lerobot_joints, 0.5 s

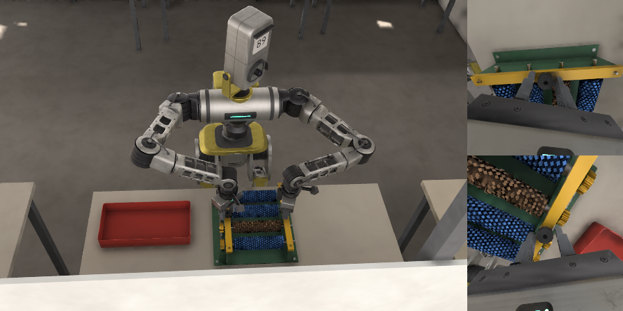R joints 104 25 -114 114 -85 69 -133, 364 -66 920, 0 0 -100, 62 -79 0, 39. L joints 77 46 -83 119 80 -92 143, 373 156 919, 0 0 -100, 94 -33 0, 39. Torso joints 417. Base. Camera 1327 -186 2346, -65 9 -75, 10 99 3
{"right_j1.pos": 104.4, "right_j2.pos": 25.4, "right_j3.pos": -114.1, "right_j4.pos": 114.1, "right_j5.pos": -85.0, "right_j6.pos": 68.5, "right_j7.pos": -133.2, "right_grip.pos": 35, "left_j1.pos": 76.5, "left_j2.pos": 46.1, "left_j3.pos": -83.2, "left_j4.pos": 119.0, "left_j5.pos": 80.3, "left_j6.pos": -92.0, "left_j7.pos": 142.8, "left_grip.pos": 35, "t1.pos": 416.7, "forward.pos": 0.0, "left.pos": 0.0, "turn_left.pos": 0.0}

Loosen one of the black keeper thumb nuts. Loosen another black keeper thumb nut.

{"right_j1.pos": 106.5, "right_j2.pos": 24.3, "right_j3.pos": -116.5, "right_j4.pos": 114.1, "right_j5.pos": -83.7, "right_j6.pos": 66.3, "right_j7.pos": -69.6, "right_grip.pos": 35, "left_j1.pos": 79.0, "left_j2.pos": 46.5, "left_j3.pos": -86.0, "left_j4.pos": 119.0, "left_j5.pos": 81.3, "left_j6.pos": -90.0, "left_j7.pos": 79.3, "left_grip.pos": 35, "t1.pos": 416.3, "forward.pos": -0.1, "left.pos": 0.0, "turn_left.pos": 0.0}
